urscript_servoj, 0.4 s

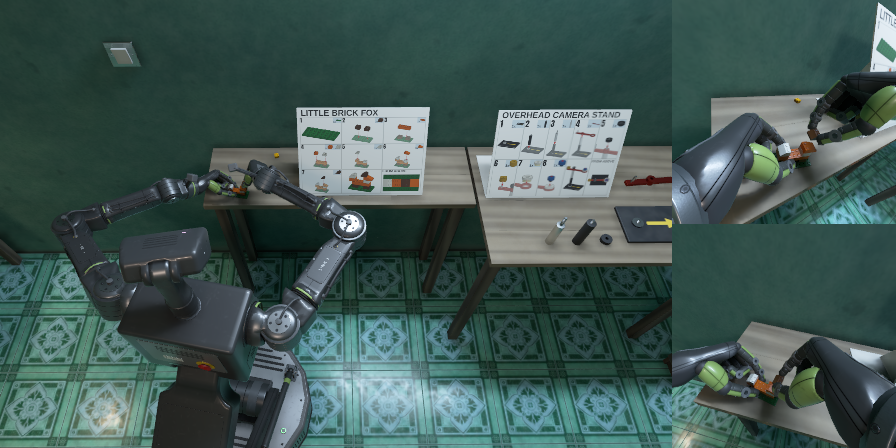R joints 95 25 -92 94 65 -50 83, 559 53 848, -2 50 -86, 99 11 3, 3, tips 17 35 124, 15 61 125, 7 44 65, -10 42 58, -21 41 52. L joints 74 55 -82 106 62 -28 82, 551 100 800, 7 -77 -64, -100 -6 -4, 3, tips 16 -35 124, 16 -60 125, 6 -45 63, -10 -43 56, -22 -42 50. Torso joints 222. Base. Camera -354 -431 2108, 54 10 -84, 19 -98 0
servoj([1.6575, 0.4362, -1.6008, 1.6383, 1.1428, -0.8736, 1.4525]) # right
rq_move(247) # right
set_thumb([0.017, 0.035, 0.124]) # right
set_index([0.015, 0.061, 0.125]) # right
set_middle([0.007, 0.044, 0.065]) # right
set_ring([-0.010, 0.042, 0.058]) # right
set_little([-0.021, 0.041, 0.052]) # right
servoj([1.2909, 0.9564, -1.4354, 1.8523, 1.0774, -0.4908, 1.4363]) # left
rq_move(247) # left
set_thumb([0.016, -0.035, 0.124]) # left
set_index([0.016, -0.060, 0.125]) # left
set_middle([0.006, -0.045, 0.063]) # left
set_ring([-0.010, -0.043, 0.056]) # left
set_little([-0.022, -0.042, 0.050]) # left
set_torso([0.222])
set_base([0.000, 0.000, 0.0000])

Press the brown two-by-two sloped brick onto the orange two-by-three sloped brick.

servoj([1.6360, 0.3995, -1.6072, 1.6457, 1.0859, -0.8796, 1.4988]) # right
rq_move(255) # right
set_thumb([0.017, 0.042, 0.122]) # right
set_index([0.016, 0.055, 0.123]) # right
set_little([-0.021, 0.040, 0.053]) # right
rq_move(255) # left
set_thumb([0.017, -0.048, 0.120]) # left
set_index([0.017, -0.048, 0.121]) # left
